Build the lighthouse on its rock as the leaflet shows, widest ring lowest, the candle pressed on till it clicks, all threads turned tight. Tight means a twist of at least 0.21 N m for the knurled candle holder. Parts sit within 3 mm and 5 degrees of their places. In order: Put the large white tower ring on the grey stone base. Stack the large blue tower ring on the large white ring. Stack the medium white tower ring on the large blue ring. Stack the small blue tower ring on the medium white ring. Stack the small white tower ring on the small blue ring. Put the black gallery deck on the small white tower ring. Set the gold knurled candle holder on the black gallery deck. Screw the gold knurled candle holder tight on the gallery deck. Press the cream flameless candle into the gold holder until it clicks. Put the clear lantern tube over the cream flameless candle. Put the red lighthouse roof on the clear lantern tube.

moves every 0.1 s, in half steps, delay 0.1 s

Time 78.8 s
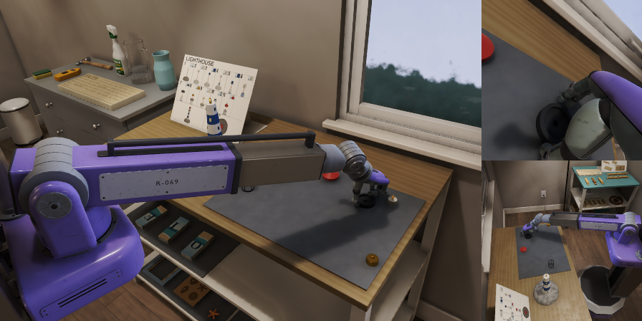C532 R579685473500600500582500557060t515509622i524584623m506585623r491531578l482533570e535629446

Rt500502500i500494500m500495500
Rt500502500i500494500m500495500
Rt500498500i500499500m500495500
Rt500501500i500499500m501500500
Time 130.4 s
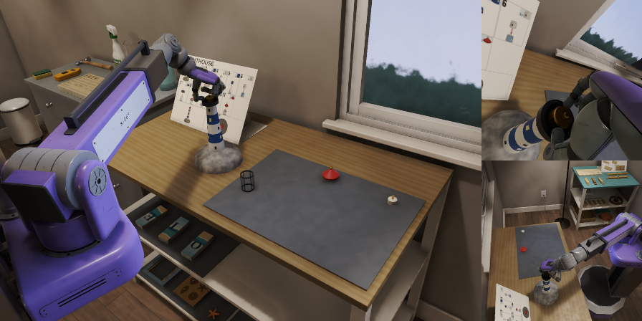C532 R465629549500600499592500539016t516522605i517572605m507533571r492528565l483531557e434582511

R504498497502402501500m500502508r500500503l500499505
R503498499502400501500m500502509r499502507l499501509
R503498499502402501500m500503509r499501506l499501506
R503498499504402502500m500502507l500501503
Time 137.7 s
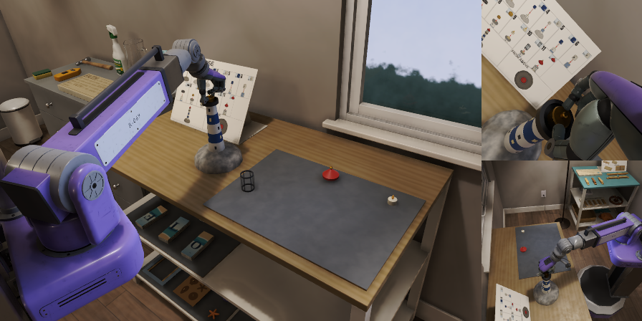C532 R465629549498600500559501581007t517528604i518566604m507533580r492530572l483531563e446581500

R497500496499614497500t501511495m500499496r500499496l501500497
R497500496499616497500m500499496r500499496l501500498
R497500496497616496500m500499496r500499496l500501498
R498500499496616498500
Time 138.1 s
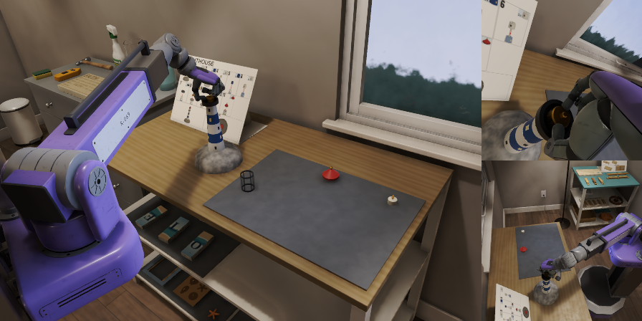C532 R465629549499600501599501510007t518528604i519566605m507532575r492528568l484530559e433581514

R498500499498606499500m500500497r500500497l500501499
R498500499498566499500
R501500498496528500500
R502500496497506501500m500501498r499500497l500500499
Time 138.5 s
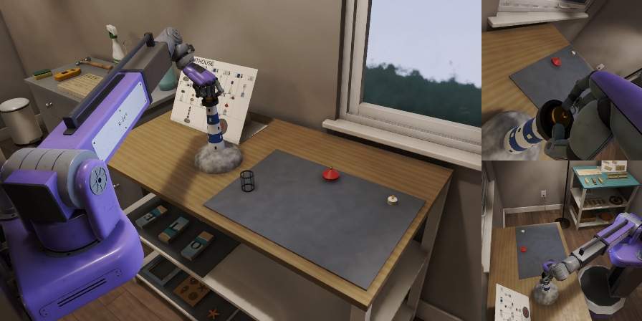C532 R464629549500600501587500451006t518528604i519566605m507532571r492528566l483531558e433581533

hold
R501498498500500500500
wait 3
R501500498500496500500t501510496i501491496r500501499
R502500496500492500500t500504498i500496499
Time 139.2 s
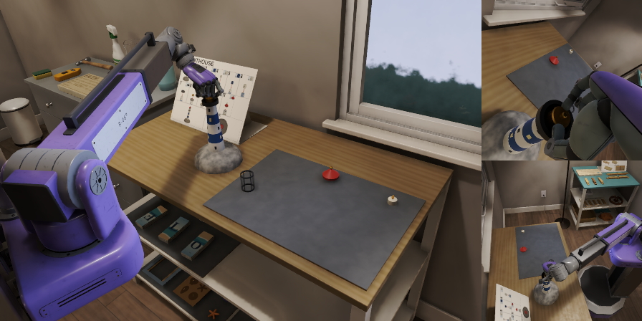C532 R464629549500600500587500450007t518528605i519566605m507533570r492528564l483531556e433581534

R502500496500488500500t500499500i500501500r500499500
R502500496500480500500r500499500
R502500496499452502500t499499500
R502498496500420500500t499499500i500501500
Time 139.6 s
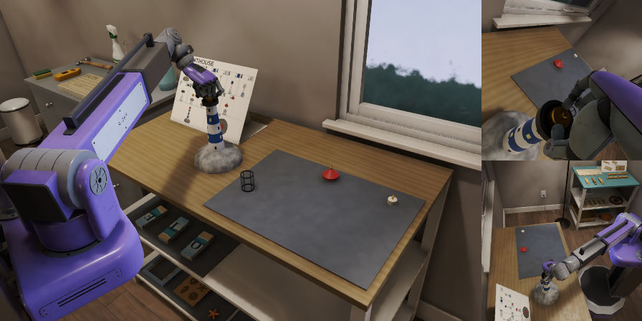C532 R464629549500600500593500463009t518527605i518568605m507533570r492528564l483531556e432581529

R502498496500404500500t499497500i500502500
R502498496500400500500t499495501i500505500
R503500499502400501500t500496500
R503498499503402499500t500498500m500500504r500501502l500500502
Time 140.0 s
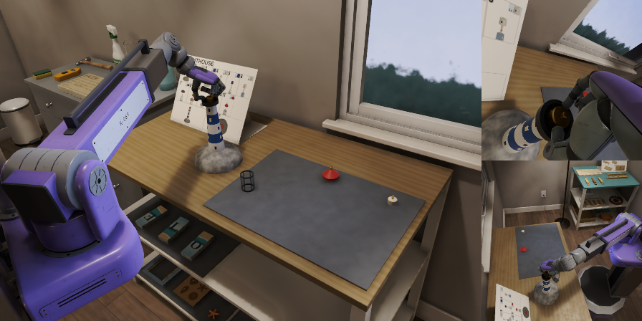C532 R465629549500600498595501530014t517523605i518571605m507533570r492528564l483531556e434581511

R504498497503402499500t500500499i499501500m500501510r500500504l500500505
R504498497504400502500i499500500m500501511r499502507l500501510
R503498499504402502500m500502510l500500506
R502496501504402502500i499500500m499503507r500501505
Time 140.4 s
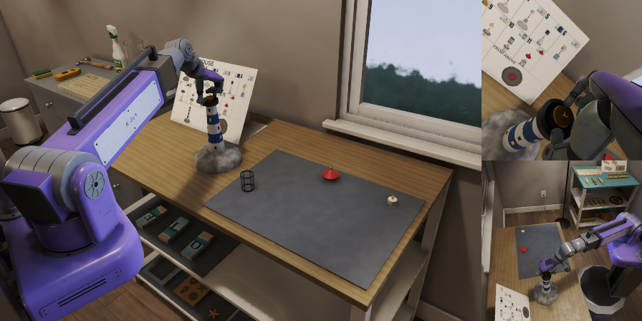C532 R465629549500600499552501586016t517522604i518573605m507533580r492529570l482531563e447582500

R502496501502400501500r500501503l500501502
R502498501501400503500m500502503r500501503l500501502
R502498501501402503500m500501502r500502504l500501506
R502496501503408504500
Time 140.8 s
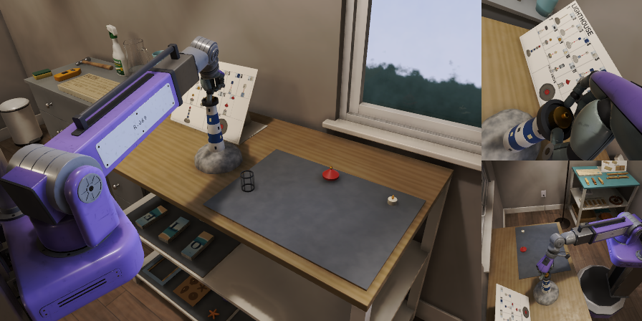C532 R465629549501600499491501600017t517522604i517573605m506536585r492530574l482531565e459581501

R500496500503440504500m500500501
R501498498501478503500m500500501l500501502
R499498497499496502500
hold
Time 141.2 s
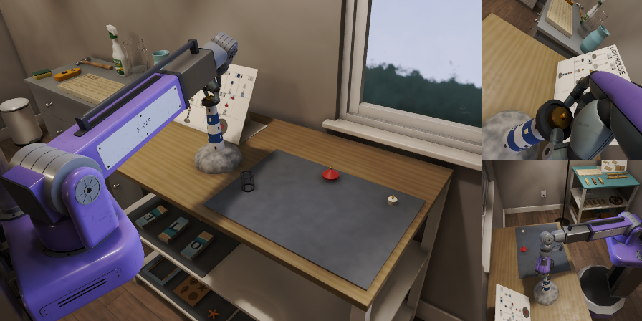C532 R465629550500600500449500586017t517522604i517573605m506536586r492531578l482532570e469581506

Rt500502500i500498500
R501498498500504500500t500505500i500495500
R501498498500508500500
R499498497500508500500i500495500
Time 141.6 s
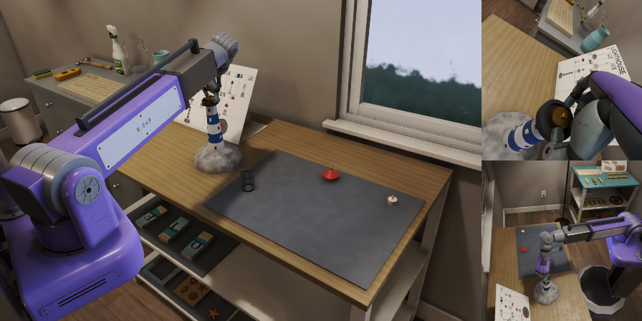C532 R465629550500600500450500587015t517524604i517571605m506536587r492532578l482532570e470581506

R499498497500510500500t501502500i501495500
R499498497500512500500t500497500i501495500
R500498496500520500500t501502498i501497498m500500499
R500500496500554500500t500507497i501493496m500498496r500499496l501499497
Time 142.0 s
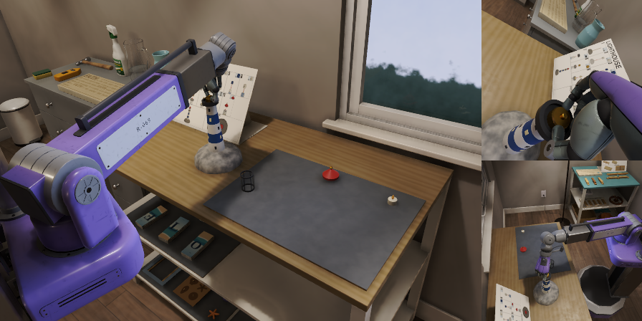C532 R465629550500600500458500591011t517525604i518567606m506536587r492532578l482532570e467581505

R501500494501592498500t501511496i502489494
R499498493501610498500m500498496r500499496l502499496
R498500495501612498500t502511496i502488495m500498496r500499496l502500496
R498500495501614498500m500498496r500499496l502500496
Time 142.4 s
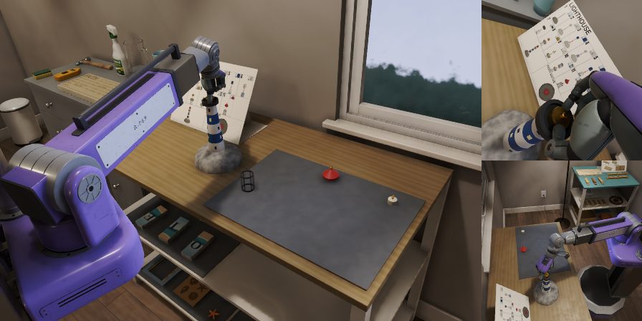C532 R466629549499600499522501598008t517527604i518566604m506534582r492531574l483531566e450581500

R497500496501614498500m500499496r500499496l501499496
R497500496501614498500m500499496r500499496l501499496
R497500496499614497500t501511495m500499496r500499496l500499496
R496500498499616497500m500499496r500499496
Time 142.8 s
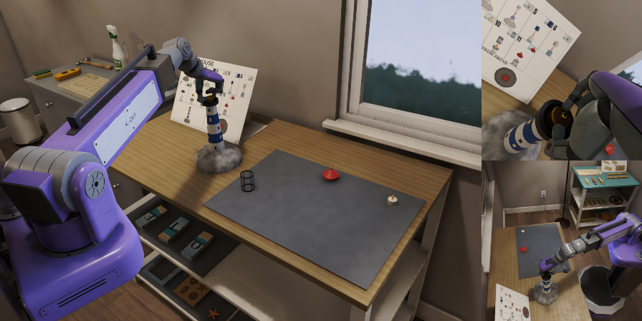C532 R465629549498600500587501550007t517527605i518565604m506532577r492529570l484530561e435581510

R496502498499616497500m500499496r500499496l500500498
R498502499496616498500m500500496r500500496l500501498
R497502501496608500500
R498500499498568499500
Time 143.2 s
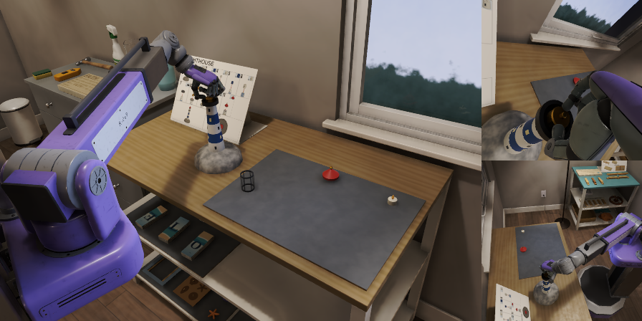C532 R465629549500600501598501479006t517527605i518565604m507531573r492528567l483530558e432581526

R500500500498526499500i502489496m500501498r500500497
hold
R501502498
R501498498500500500500
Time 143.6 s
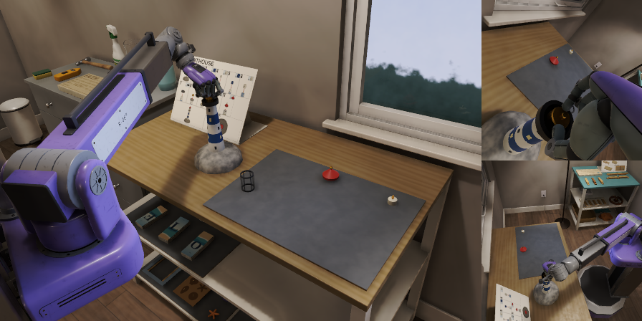C532 R464628549501600500587500450006t517528605i519565604m507533570r492529564l483531557e433581534

hold
hold
hold
R501498498t501512493i501490496
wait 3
Rt502512494i502491497
R501500498500496500500t501506497i501496499r500500499
R501502498499492502500t500500499i500501500r499500500
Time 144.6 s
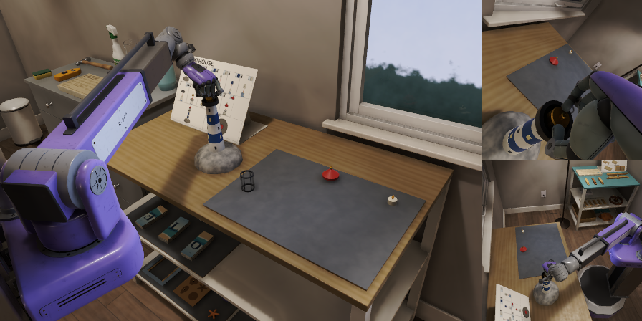C532 R464628549501600500587499451006t517528606i518565605m507533570r492529564l483531557e433581534

R501502498499488502500t500499500r499500500
R501502498499482502500r500500499
R501502498500452500500t500498500i500501500r501500500
R503500499502420501500t499498500
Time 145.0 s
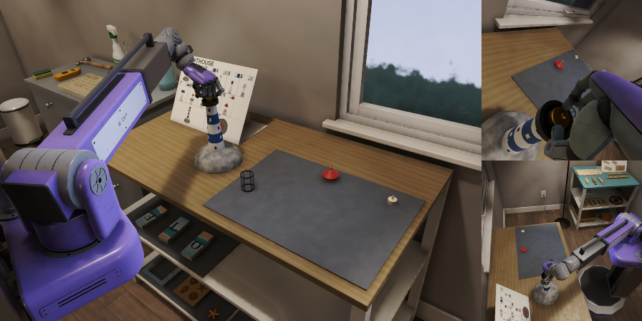C532 R465629549500600499595500468008t517526605i518567605m507533570r492529564l483531557e432581530

R502500496502404501500t498494501i499505500m500500502r500500501l500500502
R502498496502400501500t499495499i499506500m500501508r499500505l500500506
R504498497502400501500t500498499i499506500m500502509r499501509l500500505
R504498497503402499500i500502501m500502509l500501508
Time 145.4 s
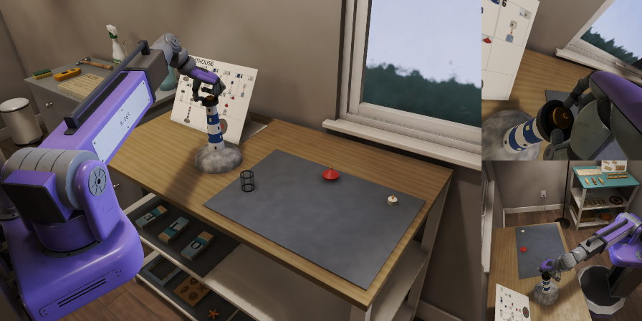C532 R465629549499600499592501539017t516522605i517573605m507533576r492529569l483531561e435581511

R504498497503402499500m500503508l500500504
R503498499502402501500i500499500m500502507r499502505l499501507
R503498499502400501500m500501505r499501503l500501506
R503498499504400502500r500501503l500501504
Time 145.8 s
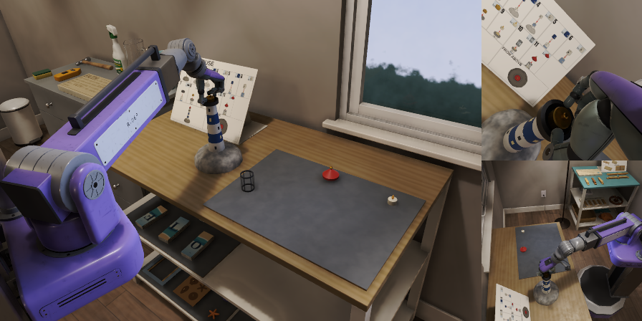C532 R465629549500600498544502590017t517522605i517573605m507536585r491531577l482532568e447582500

R503498499504402502500m500500502r500501501l500501502
R502498501504400502500
R499496502501400503500
R500496500501408503500l500500501
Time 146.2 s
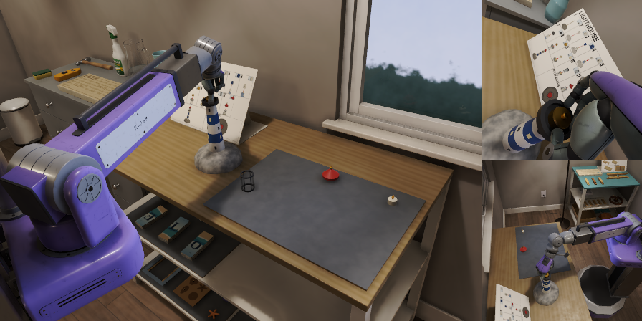C532 R465629550501600500482501598017t517522605i517573605m507536587r491532578l482532570e459582501

R503498499501442503500
R501498498501476503500
hold
hold
